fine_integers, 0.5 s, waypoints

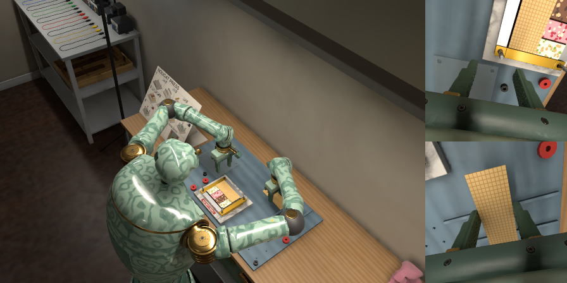R 547 -134 964, 4 -1 -100, 100 -4 5, 50. L 453 127 978, 0 -7 -100, -100 -2 0, 55. Base. Camera -317 -775 2354, 43 55 -71, 80 -59 2
54693,-13444,96370,22336,21547,403,4953,45339,12698,97841,21999,-21656,795,5549,0,0,0

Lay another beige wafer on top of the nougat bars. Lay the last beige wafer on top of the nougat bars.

42502,-2227,97860,21918,21533,931,4760,50799,23962,92791,22560,-21808,118,5549,-30,-51,0
